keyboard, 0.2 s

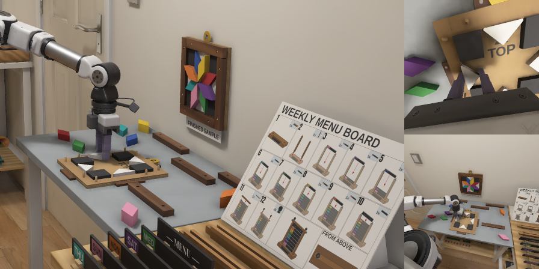R -255 571 1795, -3 100 0, 51 1 -86, 32. Base. Camera 598, 1 27 96, 100 -4 0

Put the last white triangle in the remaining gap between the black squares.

> r5 x7
